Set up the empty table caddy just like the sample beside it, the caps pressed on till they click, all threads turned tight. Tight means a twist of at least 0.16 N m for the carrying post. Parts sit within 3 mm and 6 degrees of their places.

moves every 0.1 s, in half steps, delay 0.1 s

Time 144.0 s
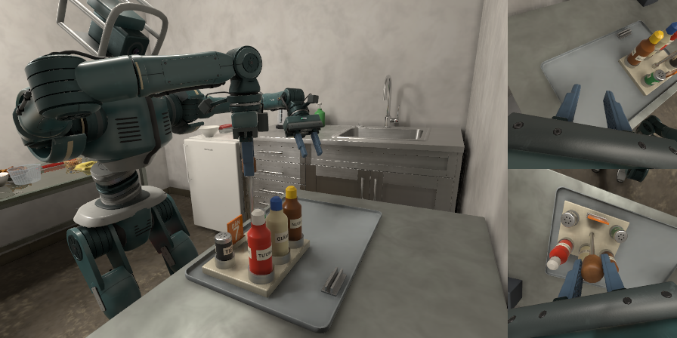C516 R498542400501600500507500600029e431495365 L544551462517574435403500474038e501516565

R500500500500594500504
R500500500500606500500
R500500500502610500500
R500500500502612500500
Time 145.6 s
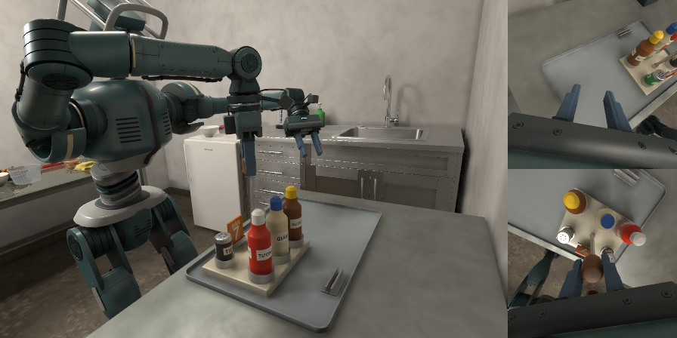C516 R498542400501600500495500400029e429482369 L544551462517574435403500474038e501516565

R500500500502612500500
R500500500502610500500
R500500500502610500500
R500500500502610500500
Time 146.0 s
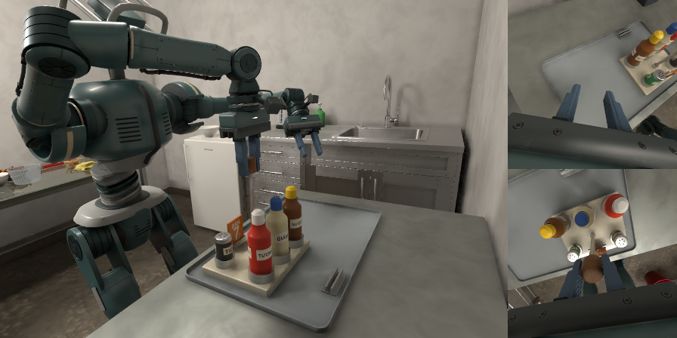C516 R498542400501600500431500427029e429479371 L544551462517574435403500475038e501516565

R500500500502610500500e498474518
R500500500502612500500
R500500500500610500500
R500500500500602500500
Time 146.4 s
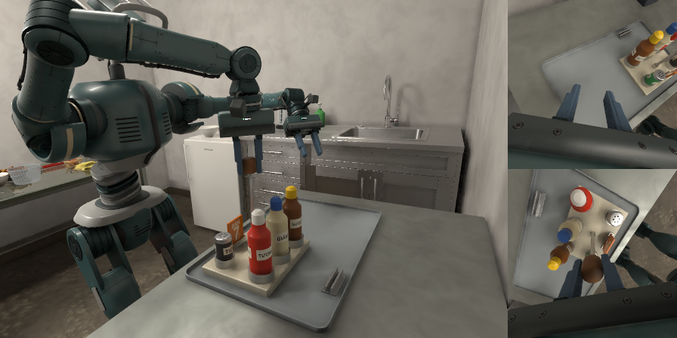C516 R498542400501600500400501499029e428474375 L544551462517574435403500475038e501516565

R500500498500588500500
R500500500500560502500
R500500500500528502500
hold
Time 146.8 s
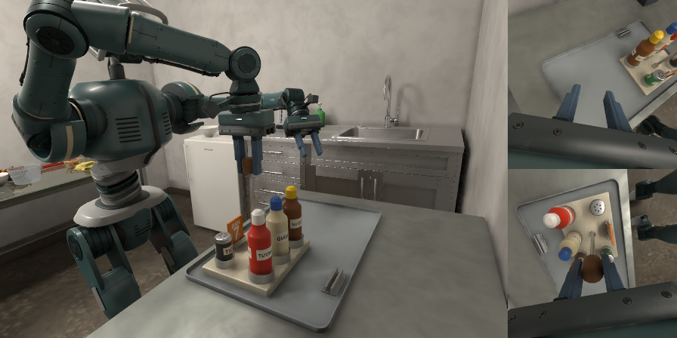C516 R498543400501600500418501557029e428470378 L544551462517574435403500475038e501516565

hold
R500500500500500500511
hold
hold
